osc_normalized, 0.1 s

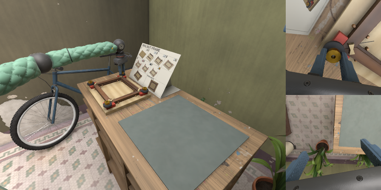R 678 -418 482, 0 0 -100, 0 100 0, 110. L 972 475 73, 0 0 -100, -99 -11 0, 28. Base. Camera 284 -330 519, 64 55 -54, 64 -77 -3

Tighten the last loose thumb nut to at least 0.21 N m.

[0.000, 0.000, 0.000, 0.000, 0.000, 0.000, -1.00, -0.001, 0.003, 0.000, 0.005, 0.001, -0.328, 1.00, 0.000, 0.000, 0.000]
